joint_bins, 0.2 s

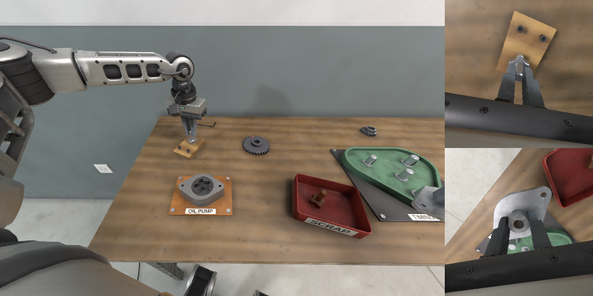R joints 116 73 -103 117 -77 98 -120, 364 -315 965, 0 0 -100, 27 96 0, 29. L joints 101 50 -105 93 -83 83 -139, 482 263 881, 0 0 -100, 0 100 0, 12. Torso joints 333. Base. Head 19 44. Camera 118 26 1210, 68 23 -70, 32 -95 0

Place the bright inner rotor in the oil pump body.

128 128 128 128 128 128 128 1 130 128 129 128 129 130 128 0 128 128 128 128 128 128
